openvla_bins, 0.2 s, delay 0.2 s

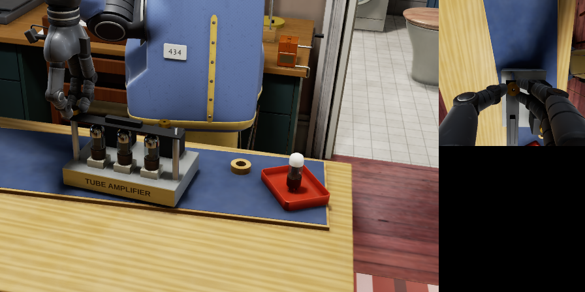R -303 -83 1215, -4 87 49, 32 -45 83, 14, tips 0 -19 176, 15 18 177, -15 18 177. Camera 725, 5 -87 -49

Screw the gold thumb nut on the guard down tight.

128 128 128 125 191 164 0 128 128 128 128 128 128 128 128 128
